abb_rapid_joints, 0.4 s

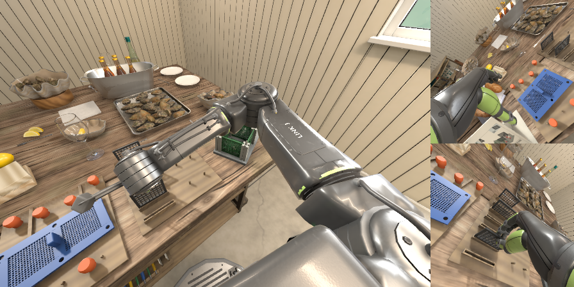R joints 93 12 -97 117 51 -86 96, 403 60 116, 2 -1 -100, 97 22 2, 1, tips 15 37 124, 24 54 125, 6 53 125, -10 40 66, -22 40 59. L joints 112 93 -71 118 -87 93 -154, 354 413 323, 1 -1 -100, -100 0 -1, 96, tips 15 12 123, 21 -106 124, 4 -106 125, -13 -107 122, -28 -104 102. Torso joints 334. Base. Camera 95 -32 546, 64 -30 -71, -42 -91 0
T_ROB_R: MoveAbsJ [92.9,11.7,-96.9,116.8,51.4,-86.4,95.6], vmax, fine, tool0;
T_ROB_R: g_MoveTo 1.0;
T_ROB_R: Set_thumb [14.9,37.5,124.2];
T_ROB_R: Set_index [23.6,53.7,125.2];
T_ROB_R: Set_middle [6.4,53.3,124.7];
T_ROB_R: Set_ring [-9.9,40.1,65.5];
T_ROB_R: Set_little [-21.7,39.5,59.2];
T_ROB_L: MoveAbsJ [112.2,92.6,-70.8,118.3,-87.2,93.1,-154.1], vmax, fine, tool0;
T_ROB_L: g_MoveTo 96.0;
T_ROB_L: Set_thumb [15.0,12.0,123.1];
T_ROB_L: Set_index [21.1,-105.6,124.2];
T_ROB_L: Set_middle [4.0,-106.2,125.3];
T_ROB_L: Set_ring [-12.6,-106.9,121.5];
T_ROB_L: Set_little [-28.2,-104.4,102.2];
Set_torso [334.5];
Set_base [0.0,0.0,0.0];

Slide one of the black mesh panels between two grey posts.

T_ROB_R: MoveAbsJ [101.0,13.2,-87.5,116.0,63.7,-90.5,89.8], vmax, fine, tool0;
T_ROB_R: g_MoveTo 0.0;
T_ROB_R: Set_thumb [16.9,57.5,116.2];
T_ROB_R: Set_index [21.6,44.7,121.2];
T_ROB_R: Set_middle [5.4,44.3,119.7];
T_ROB_R: Set_ring [-9.8,40.0,60.3];
T_ROB_R: Set_little [-20.1,39.6,55.0];
T_ROB_L: MoveAbsJ [112.3,92.5,-70.7,118.2,-87.2,93.3,-154.0], vmax, fine, tool0;
Set_base [0.1,0.0,0.0];
